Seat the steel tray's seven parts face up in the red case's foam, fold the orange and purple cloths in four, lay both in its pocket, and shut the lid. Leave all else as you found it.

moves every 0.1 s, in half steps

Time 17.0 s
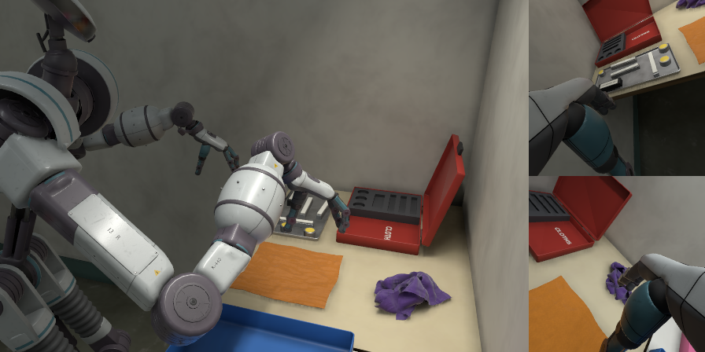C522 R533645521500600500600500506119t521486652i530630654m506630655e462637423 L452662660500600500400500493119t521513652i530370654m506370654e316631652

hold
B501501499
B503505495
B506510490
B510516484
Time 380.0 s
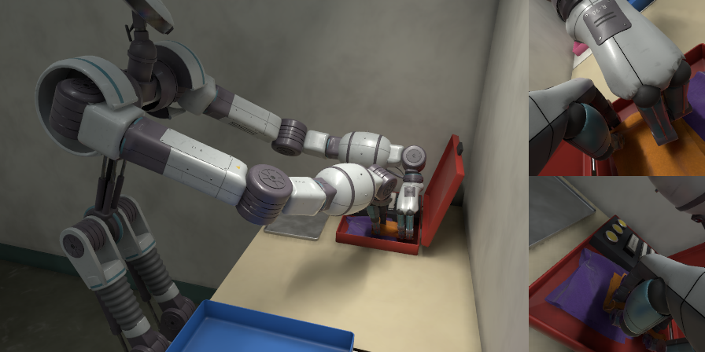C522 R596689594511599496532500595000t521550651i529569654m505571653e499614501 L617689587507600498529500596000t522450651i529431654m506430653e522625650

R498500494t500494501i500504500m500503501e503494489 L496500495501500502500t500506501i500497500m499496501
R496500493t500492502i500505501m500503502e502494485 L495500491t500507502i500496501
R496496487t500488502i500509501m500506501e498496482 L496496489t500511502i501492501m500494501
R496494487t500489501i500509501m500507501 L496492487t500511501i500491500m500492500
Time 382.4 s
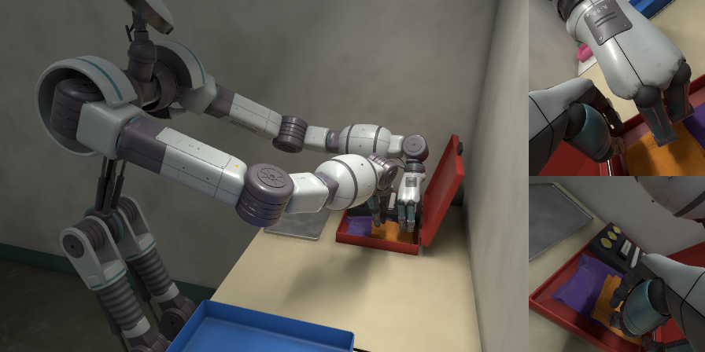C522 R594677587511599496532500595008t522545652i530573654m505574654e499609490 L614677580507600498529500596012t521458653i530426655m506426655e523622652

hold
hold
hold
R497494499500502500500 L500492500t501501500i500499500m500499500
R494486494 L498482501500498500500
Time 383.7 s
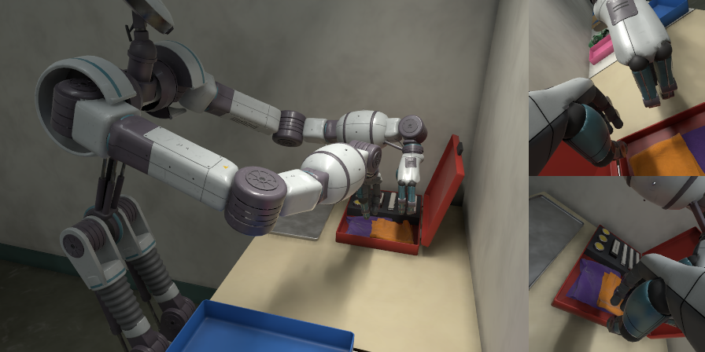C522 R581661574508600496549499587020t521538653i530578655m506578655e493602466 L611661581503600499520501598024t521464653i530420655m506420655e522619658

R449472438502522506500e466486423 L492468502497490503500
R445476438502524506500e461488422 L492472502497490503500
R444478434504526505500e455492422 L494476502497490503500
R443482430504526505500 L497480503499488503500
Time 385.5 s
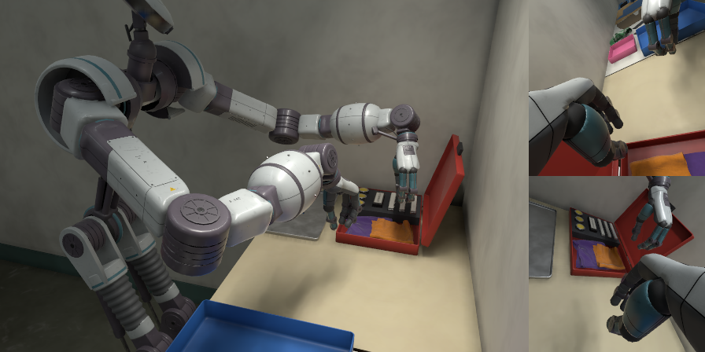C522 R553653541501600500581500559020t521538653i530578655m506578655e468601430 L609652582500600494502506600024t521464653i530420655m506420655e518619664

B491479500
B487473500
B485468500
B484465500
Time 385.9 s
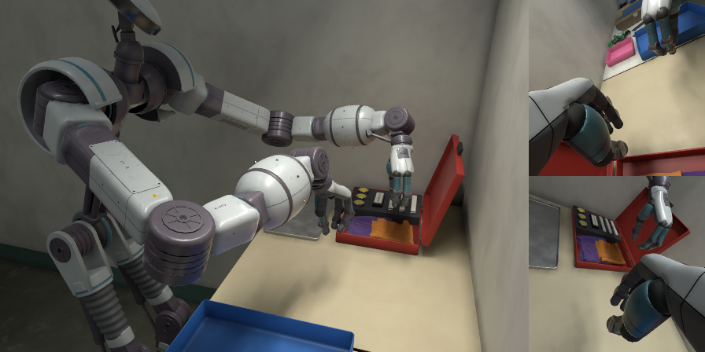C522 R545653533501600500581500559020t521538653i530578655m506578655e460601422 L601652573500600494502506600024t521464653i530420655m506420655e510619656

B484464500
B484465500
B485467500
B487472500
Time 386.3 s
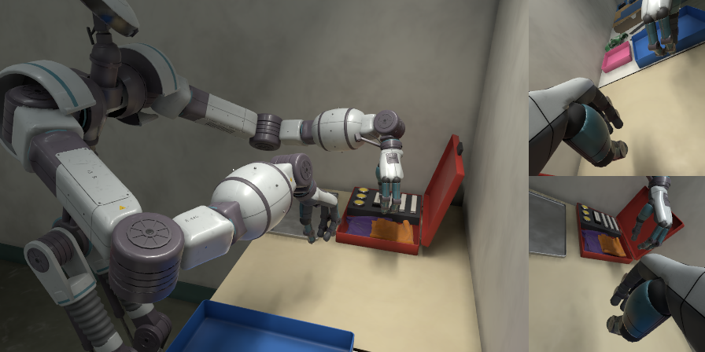C522 R534653521501600500581499559020t521538653i530578655m506578655e449601410 L590652562500600494502506600024t521464653i530420655m506420655e499619645

B490477500
B493484500
B496491501
hold
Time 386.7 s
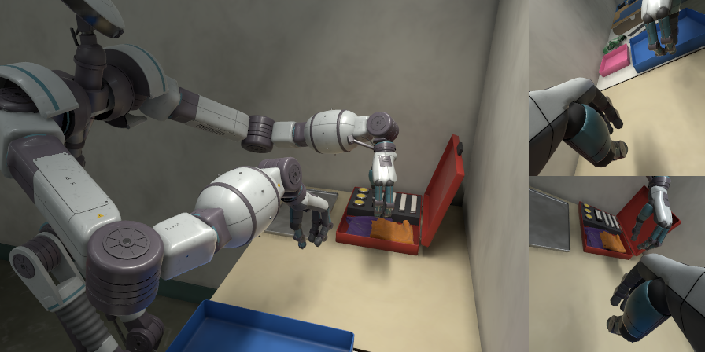C522 R529653515501600500581499559020t521538653i530578655m506578655e444601405 L584651556500600494502506600024t521464653i530420655m506420655e494619639

hold
hold
hold
hold
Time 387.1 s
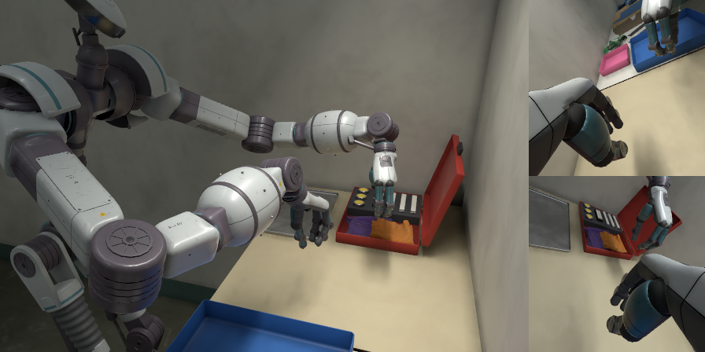C522 R529653516501600500581499559020t521538653i530578655m506578655e444601405 L585652557500600494502506600024t521464653i530420655m506420655e494619639

hold
hold
hold
L501500502
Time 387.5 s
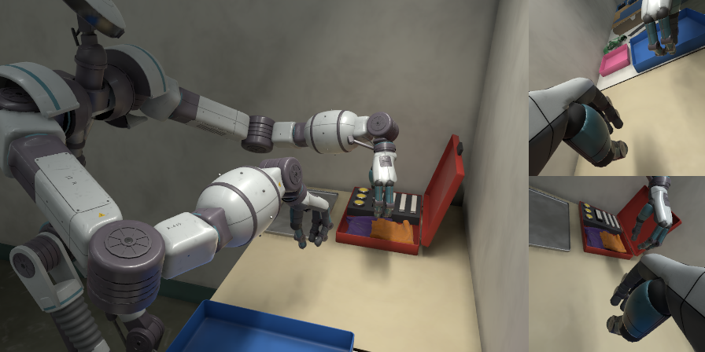C522 R529653516501600500581499559020t521538653i530578655m506578655e444601405 L584652557500600494502506600024t521464653i530420655m506420655e494619639

L501494504500496500500t500503500i500497500m500497500
L503488510498492501500t500504500i500496500m500496500
L506478519497486499500
L509470531496480499500
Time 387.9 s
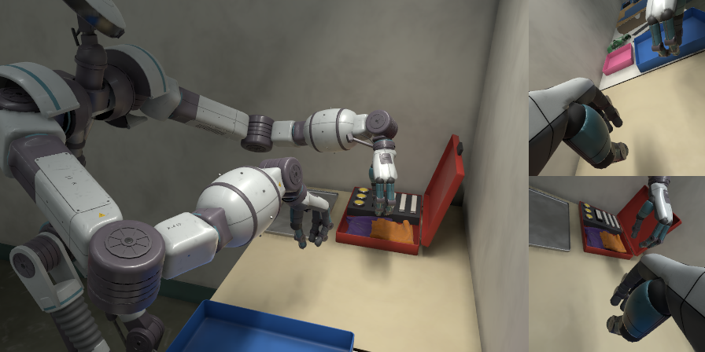C522 R529653516501600500581499559020t521538653i530578655m506578655e444601405 L585649558500600493496507600030t521467653i530416655m506417655e493618641

L514458540496472499500
L517450547494466500500
L519446553493464498500
L522446556493464498500
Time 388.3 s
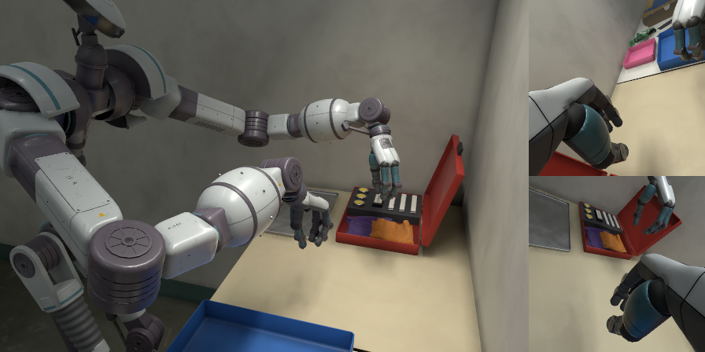C522 R529653516501600500581499559020t521538653i530578655m506578655e444601405 L588640567502599490475511596031t521468653i530416655m506416655e489616650

L524448556493464498500
L525448555494466495500
L526450557494466495500
L526450557494466495500t500501500i500499500m500499500
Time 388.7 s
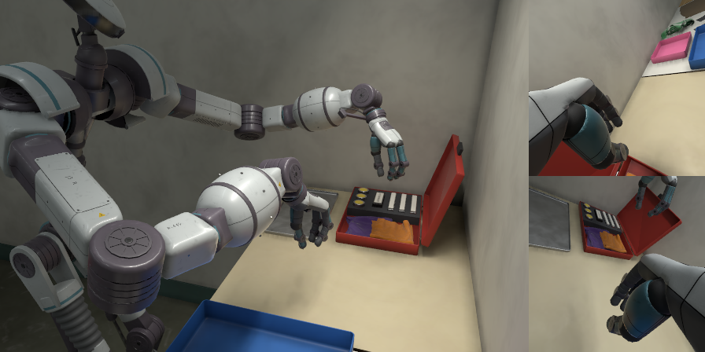C522 R529653516501600500581499559020t521538653i530578655m506578655e444601405 L594629578507599487453515587031t521468653i530416655m506416655e485612658

L529452558494466495500t500502500i500498500m500498500
L530454558494468495500
L539452559494468495500
L550450560494468495500e500474515
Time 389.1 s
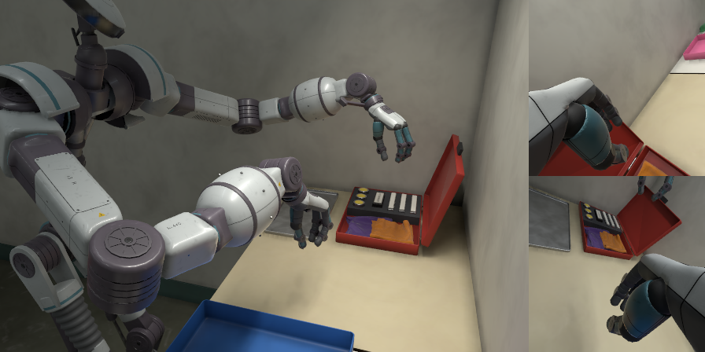C522 R529653516501600500581499559020t521538653i530578655m506578655e444601405 L601620590513598485434520573035t521470653i530414655m506414655e482608664

L565448560496468493500
L575450560496466493500
L584454554496468493500
L589458550498470492500
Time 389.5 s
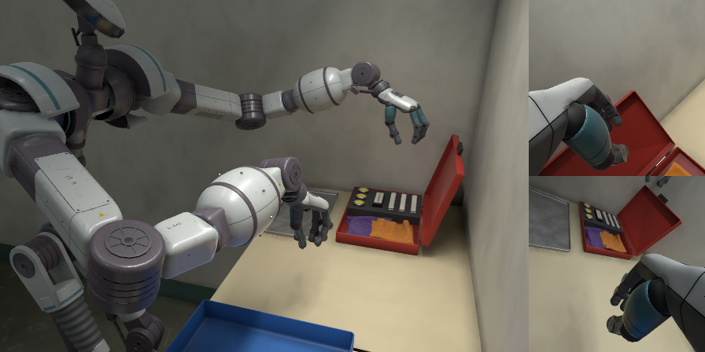C522 R529653516501600500581499559020t521538653i530578655m506578655e444601405 L615609602520597485420525555035t521470653i530414655m506414655e486603662

L592464540497472490500
L594472532497474490500
L589486518498478492500
L588498508500482494500
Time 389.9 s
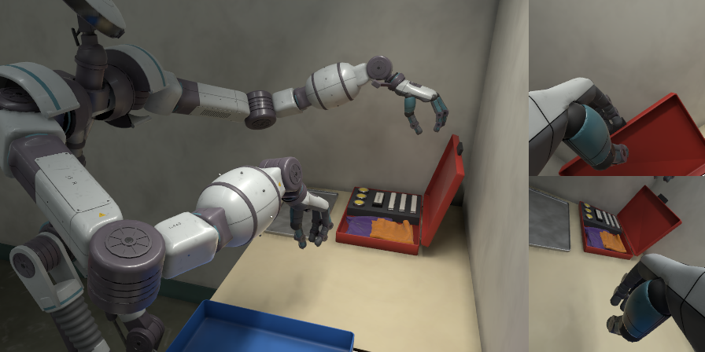C522 R529653516501600500581499559020t521538653i530578655m506578655e444601405 L634603609527595486413530540035t521470653i530414655m506414655e495600652

L589512497500486494500
L589518491500488494500
L581524485501490496500
L567522486503494495500
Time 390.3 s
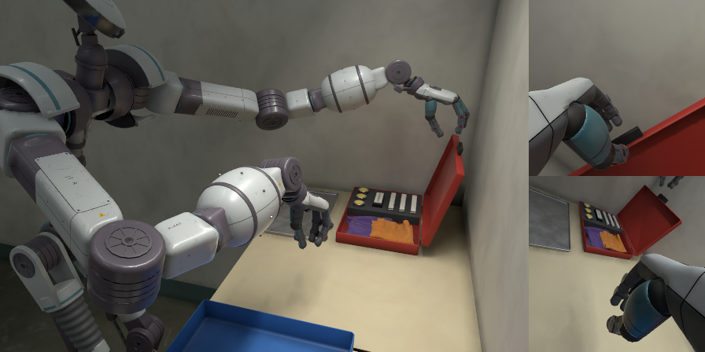C522 R529653516501600500581499559020t521538653i530578655m506578655e444601405 L652606608530594487411533532035t521470653i530414655m506414655e505595637

L546518488503496495500
L527512492
L513508494
hold
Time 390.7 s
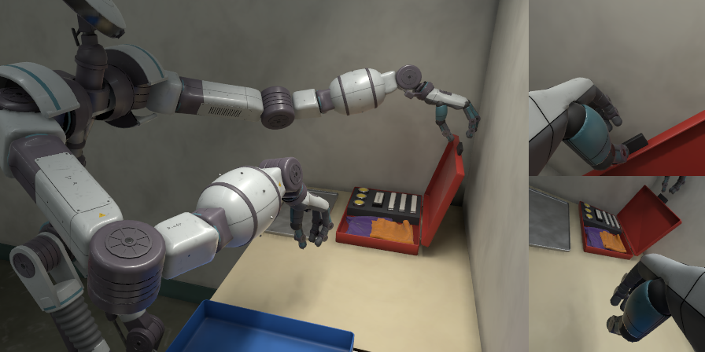C522 R529653516501600500581499559020t521538653i530578655m506578655e444601405 L659609606532594489411534530035t521470653i530414655m506414655e509592630

hold
hold
L501502502t500501500i500499500m500499500
L499508503t500503500i500497500m500497500
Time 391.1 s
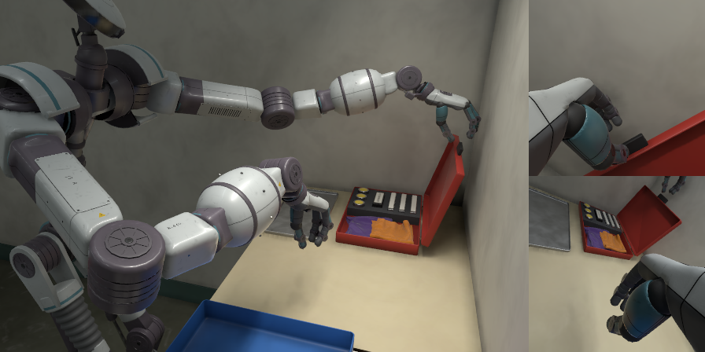C522 R529653516501600500581499559020t521538653i530578655m506578655e444601405 L659609606532594489411534531036t521470653i530414655m506414655e509592630

L499516503
L499522503
L499526503
L497530503
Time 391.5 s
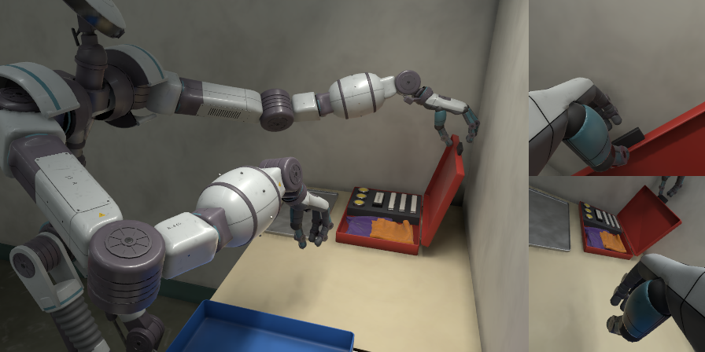C522 R529653516501600500581499559020t521538653i530578655m506578655e444601405 L658614607532594489411534531041t521472653i530411655m505411655e508594630

L496532501
L496530501
L496530501
L496526501
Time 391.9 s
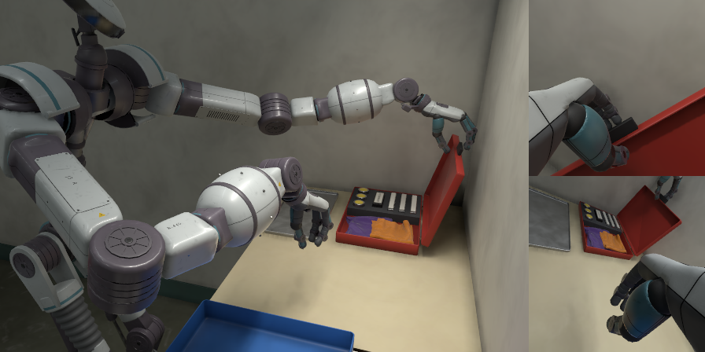C522 R529653516501600500581499559020t521538653i530578655m506578655e444601405 L658620607532594489411534531041t521472653i530411655m505411655e507598631

L496518501
L498512501
hold
hold
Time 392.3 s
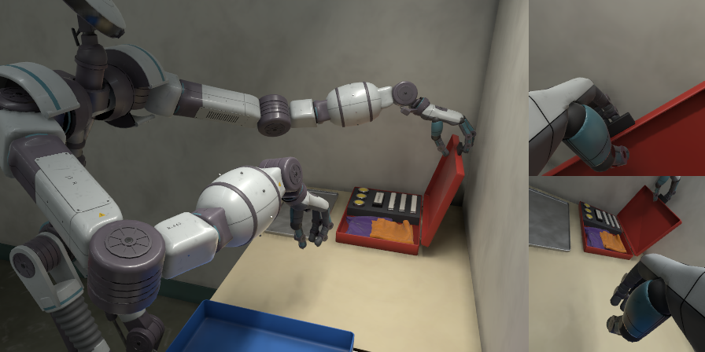C522 R529653516501600500581499559020t521538653i530578655m506578655e444601405 L657622607533594489411534531041t521472653i530411655m505411655e506599631

hold
L498498501t500498500i500502500m500502500
L494496502t500495500i500505500m500505500
L487492504t501495499i500503499m500502499e490502522
L480490504t500499500i500501500m500501500
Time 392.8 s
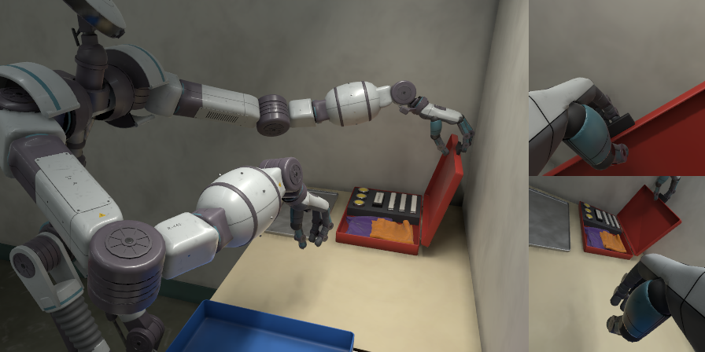C522 R529653516501600500581499559020t521538653i530578655m506578655e444601405 L656621608532594489411534531033t521468653i530414654m505414654e505600633

L473486508t500498500
L468484510t500498500i500499500
L464482511t500497500
L462484514t500496500
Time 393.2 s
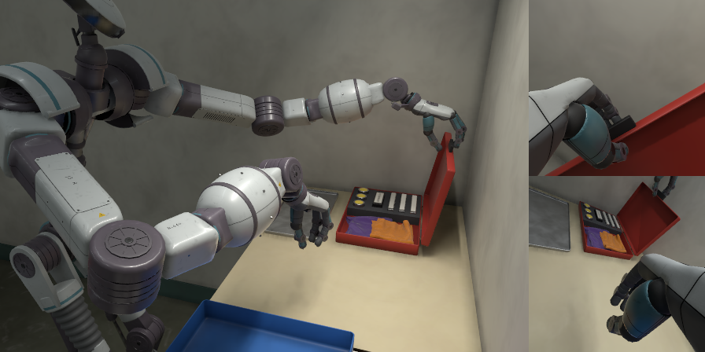C522 R529653516501600500581499559020t521538653i530578655m506578655e444601405 L649618609533594489411534531033t521466653i530413654m505413655e501602641

L462488514
L462490514t500497500i500499500
L462492512t500497500
L462492512t500501500i500501500m500502499
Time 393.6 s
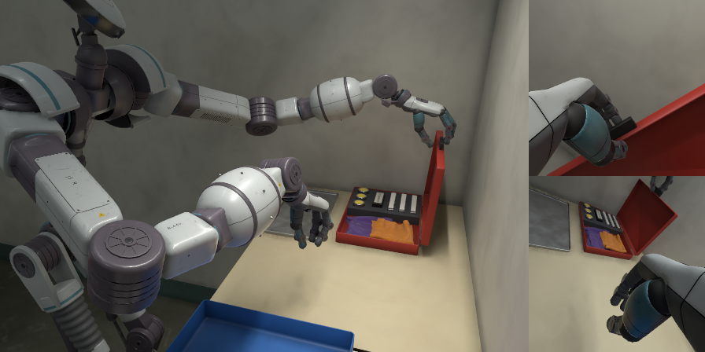C522 R529653516501600500581499559020t521538653i530578655m506578655e444601405 L642616612533594489411535530029t522462653i530412654m505413655e495604649

L462494514t500496499i500505500m500504499
L462494514t501493498i500507499m500505498
L460498514t501487496i500509498m501506498
L462498512t501488497i500507498
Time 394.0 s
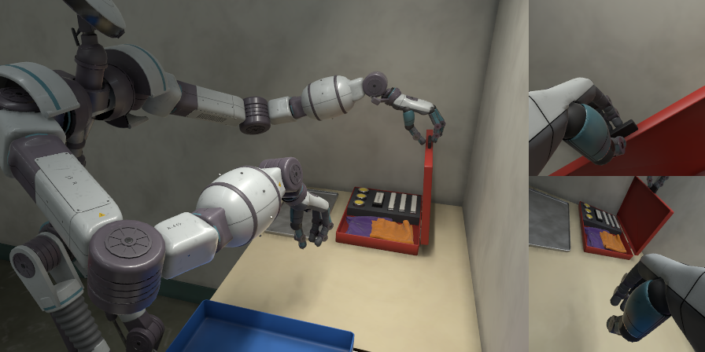C522 R529653516501600500581499559020t521538653i530578655m506578655e444601405 L634615615533594489411535530014t523454650i530420653m506419653e489606657

L462502514t501491497i500507498m500505499
L462506512t500495499e466498540
L460508514500500500500t500496499i500505499m500503500
L462508512t500496499m500503500
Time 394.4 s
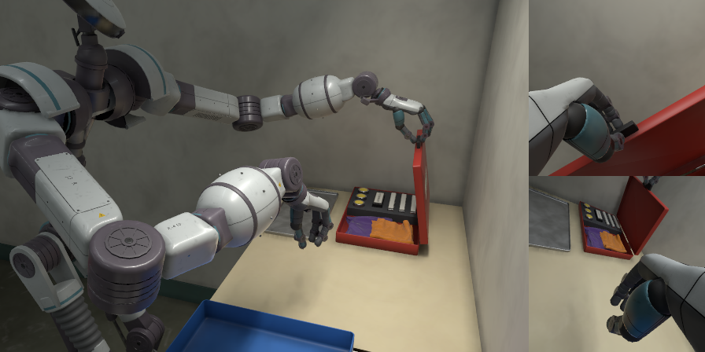C522 R529653516501600500581499559020t521538653i530578655m506578655e444601405 L626616618533594489411535530007t523450650i530423652m506422653e482606665

L462510512t500495499
L464512513499500498500t500494498i500505499
L464514511t501493498m500503499
L464516513499500498500
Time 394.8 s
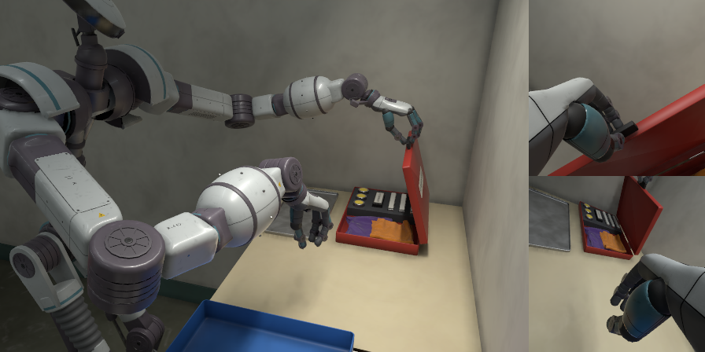C522 R529653516501600500581499559020t521538653i530578655m506578655e444601405 L618618620535593489412536530006t522450650i530424653m506423653e475606672

L464518513497500499500i500505499
L468518512497502499500t501492498
L471518509499502498500m500503500
L479516507499500498500t500493498
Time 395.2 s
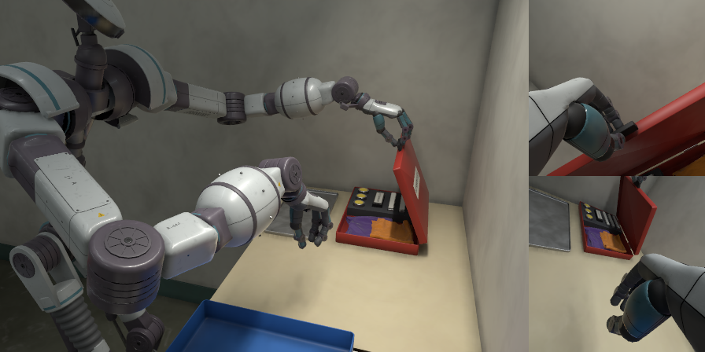C522 R529653516501600500581499559020t521538653i530578655m506578655e444601405 L612620622537592488413538530006t523450651i530424653m506423653e467605679

L487514504
L494512502t500496499i500503500m500502500
L498510501t500498499i500501500m500501500
Lt500499500i500500501
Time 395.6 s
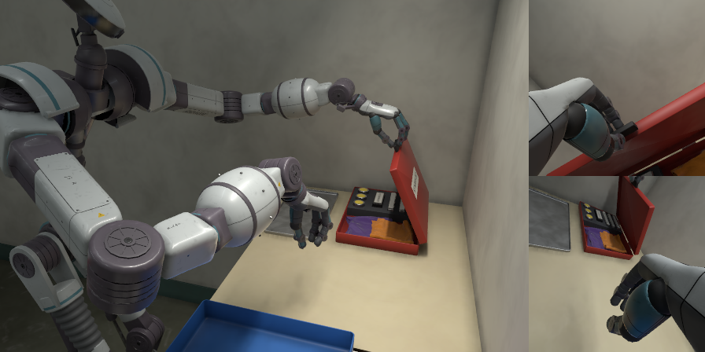C522 R529653516501600500581499559020t521538653i530578655m506578655e444601405 L610621623537592488413539530007t522451651i530424653m506424654e464604681

L504508499500500500500t500501500i500499500m501500500
L504506499t500502501i500498501
Lt500502501m500500501
Lt500502501
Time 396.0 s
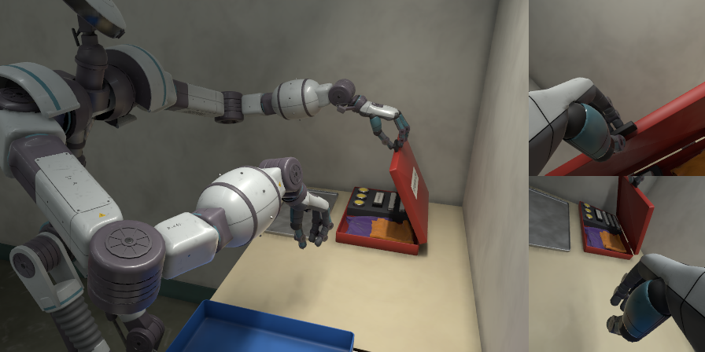C522 R529653516501600500581499559020t521538653i530578655m506578655e444601405 L610622623537592488413539530011t522454652i530422654m506423654e464604681

Lt500505501
Lt500505501
L503500501t500507501i500498500m500497500
L504500501t500506500i500499500
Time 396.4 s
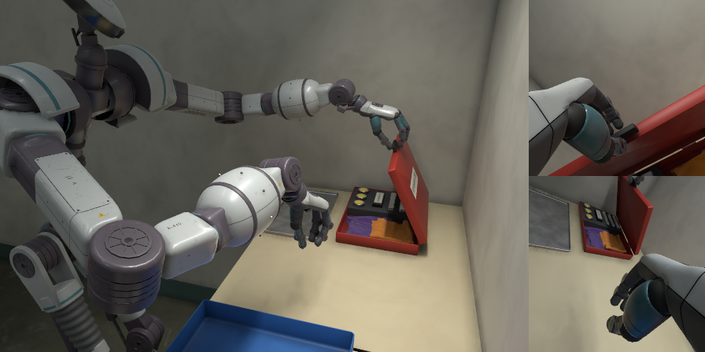C522 R529653516501600500581499559020t521538653i530578655m506578655e444601405 L611622623537592488413539530018t522460653i530421654m506422655e465604681

L506498500498502501500t500508500i500496500m500494500
L506500500i500496500
L506504500
L504512499t500502500
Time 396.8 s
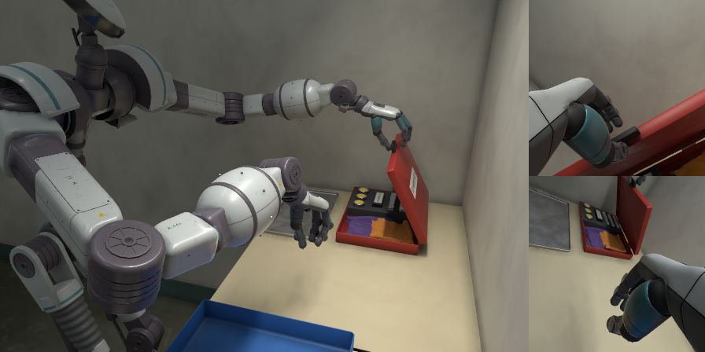C522 R529653516501600500581499559020t521538653i530578655m506578655e444601405 L612623623537592487413539530029t522466653i530417654m506417655e465605680

L504518499
L504520499
L504516499
L504516499
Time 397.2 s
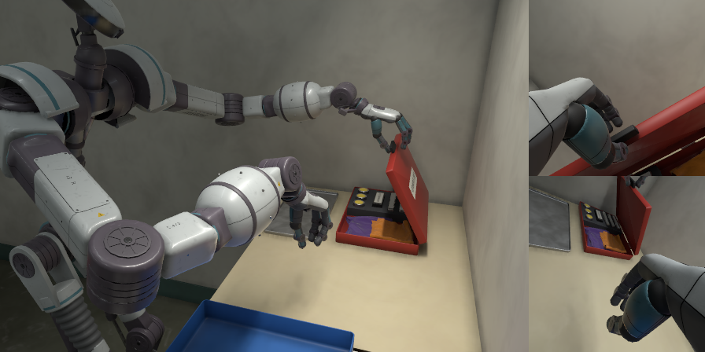C522 R529653516501600500581499559020t521538653i530578655m506578655e444601405 L612625623537592487413539530029t522467653i530417654m506417655e466606679

hold
hold
Lt499502501
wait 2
L503516501
L501520502499500498500
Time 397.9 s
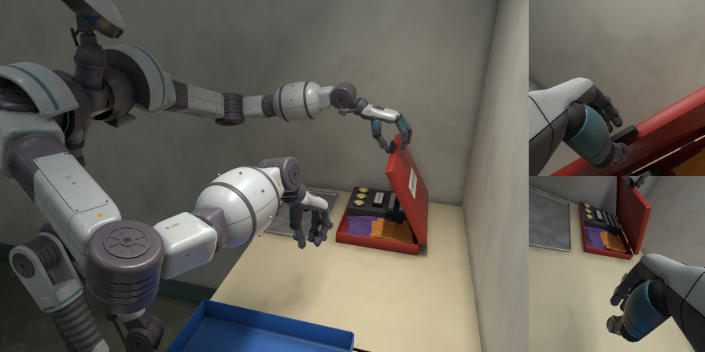C522 R529653516501600500581499559020t521538653i530578655m506578655e444601405 L611625623537592487413539530029t521467653i530417654m506417655e465606679

L495526504t500502501
L487532506499498496500
L481540508
L477546507499500496500t500503501m500499500
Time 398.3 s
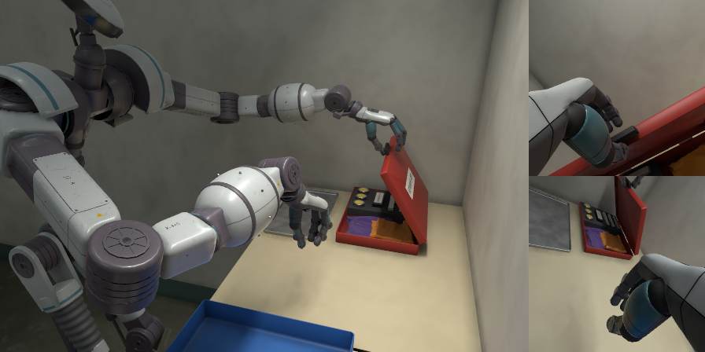C522 R528653516501600500581499559020t521538653i530578655m506578655e444601405 L607628624538591487413541529030t521467653i530417654m506417655e461605683

L476552510498500494500
L476554510498500494500t500502501
L476556510498500494500
L476554510498502494500t500498500
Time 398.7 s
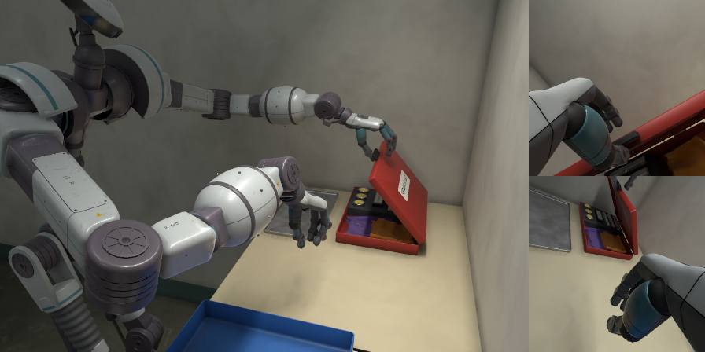C522 R528653516501600500581499559020t521538653i530578655m506578655e444601405 L600633627541590487415544529036t521473654i530417654m506416655e453603688

L476554510498502494500t500496500e462496520
L478552509496500493500t501494500e463502516
L476552510496500493500t501493500e462512512
L476552510498500492500i500498501m500499500e461522508
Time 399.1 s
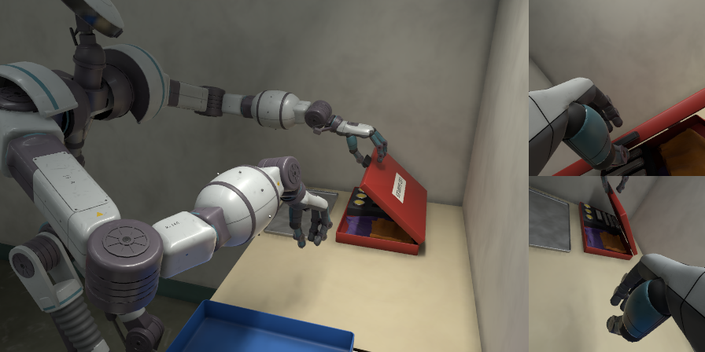C522 R529653516501600500581499559020t521538653i530578655m506578655e444601405 L593640629544588485416547528035t521472654i530417654m506416655e446601692

L478552509498500492500t501494499i500498500e461532504
L480550508498500492500t501494499e463536501
L480552508498500492500t502494499m500499500e463542497
L480552508498500492500e463544495
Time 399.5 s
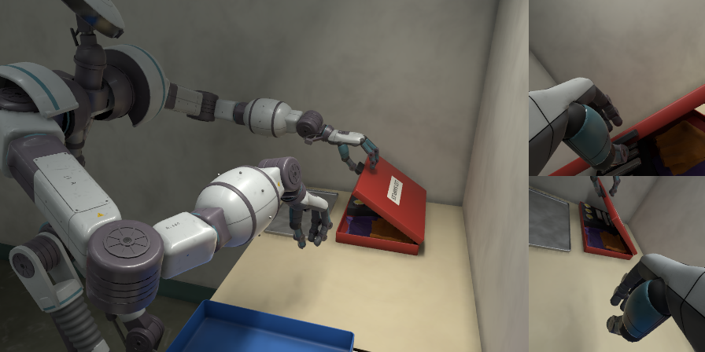C522 R529653516501600500581499559020t521538653i530578655m506578655e444601405 L588648631548586484419551528034t521469653i530415654m506415655e438606694

L480552508496500493500e464546492
L481552508496500493500t501497500i500499500m500499500
L483550505498500492500t501497500
L483546505498500492500
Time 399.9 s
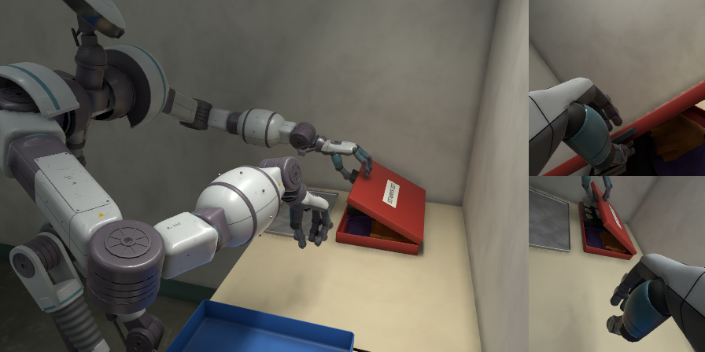C522 R529653516501600500581499559020t521538653i530578655m506578655e444601405 L584657632552584482421555527035t522469653i530414654m506414655e431614693

L481546506498500492500
L479544507498500492500
L479544507498500494500
L481544506498500494500t500499500
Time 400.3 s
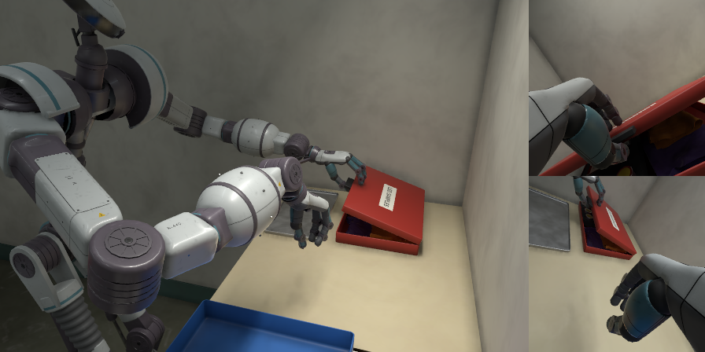C522 R529653516501600500581499559020t521538653i530578655m506578655e444601405 L580666634556581481424559526034t522468653i530414654m506414655e425620691

L483546505498500494500
L485548505498500494500
L487544504498500494500t500500499
L489542504498500494500t500501499
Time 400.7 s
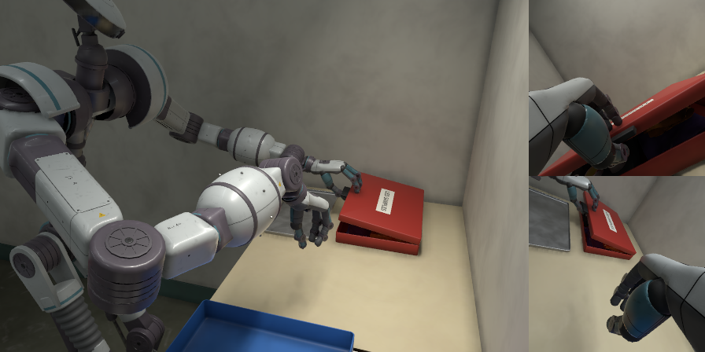C522 R529653516501600500581499559020t521538653i530578655m506578655e444601405 L577674635560578480426563525035t522469653i530414654m506413655e421626689

L490538503499500496500
L494532502499500498500
L497520503499500498500t500499500m500501499
L499514503
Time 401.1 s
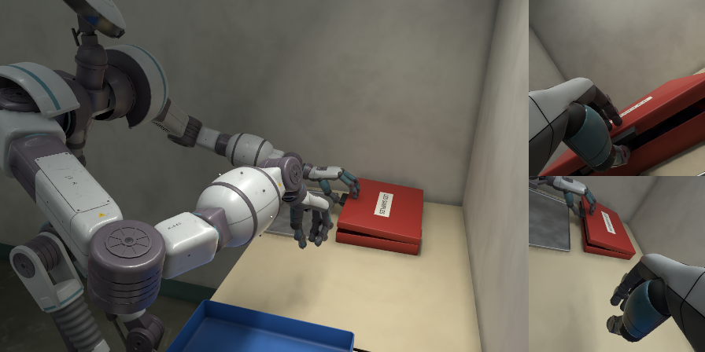C522 R529653516501600500581499559020t521538653i530578655m506578655e444601405 L576680635562576479428565525038t522472653i530414654m506413655e419629687

L498508501t500497500i500501500m500502499
Lt500493499i500504499m500503499
Lt500488498i500507499m500505499
L500500500t500487497
Lt500488498
Lt500490498i500504499
Lt500492499
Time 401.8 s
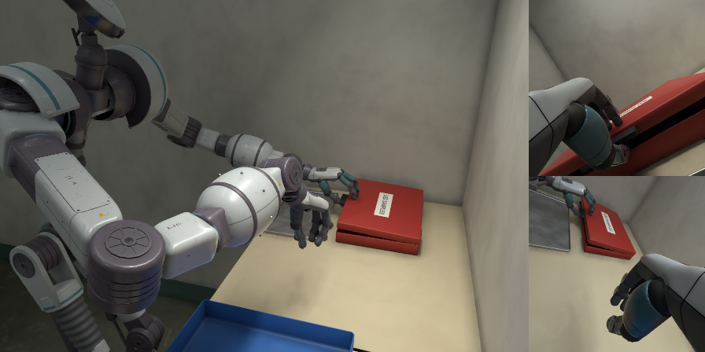C522 R529653516501600500581499559020t521538653i530578655m506578655e444601405 L576680635562576479428565525035t522470653i530416654m506413654e419629687

L500502500t500496499i500502499m500503499
L498506501t500500499i500500501m500501500
L498510501t500501500i500499500m500499500
L496512501499500504500
L496510501t500499500
